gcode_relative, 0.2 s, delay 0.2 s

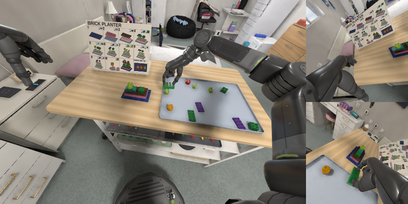R 566 -210 97, -10 2 -99, 24 97 0, 15, tips 15 34 124, 15 83 126, 6 45 63, -10 43 56, -22 42 51. L 497 259 262, 0 0 -100, -100 0 0, 96, tips 15 12 123, 21 -106 124, 4 -106 125, -13 -107 122, -28 -104 102. Base. Head -11 40. Camera 166 -17 447, 62 -15 -77, -20 -98 4

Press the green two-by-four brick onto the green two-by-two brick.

T1 G91 G1 X5.8 Y42.3 Z2.1 A-0.2 B0.2 C-1.9 S0.5
